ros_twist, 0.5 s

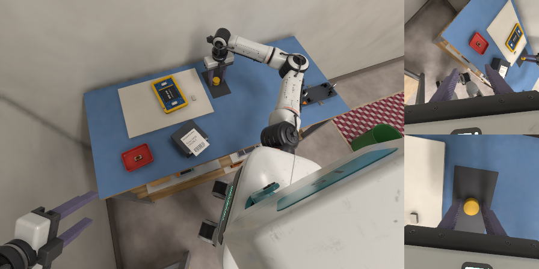R 348 -578 874, 0 0 -100, -77 -64 0, 52. L 500 140 1130, 1 -50 -86, 2 -86 50, 70. Base. Camera 217 52 1675, 11 -37 -92, -94 -33 1

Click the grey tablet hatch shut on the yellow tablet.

right_twist: {linear: {x: 0.002, y: 0.001, z: 0.036}, angular: {x: 0.00, y: 0.00, z: 0.00}}
right_gripper: {position: 0.001}
left_twist: {linear: {x: 0.000, y: 0.000, z: 0.000}, angular: {x: 0.00, y: 0.00, z: 0.00}}
left_gripper: {position: 0.070}
cmd_vel: {linear: {x: 0.000, y: 0.000}, angular: {z: 0.000}}
